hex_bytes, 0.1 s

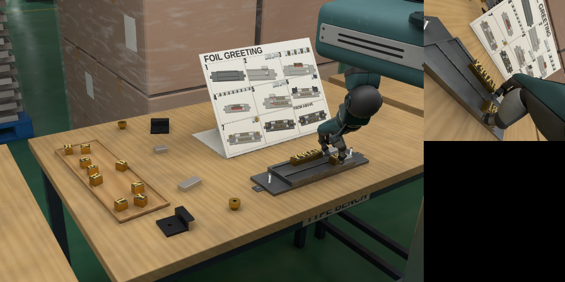R 332 556 1085, 27 95 14, -46 -1 89, 22, tips 14 22 125, 16 73 126, 7 44 68. Base. Camera 1450, 1 43 90, 100 -1 0

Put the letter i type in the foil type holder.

8348207497E68237ECC338008008007F57F18017FA80380F800800800
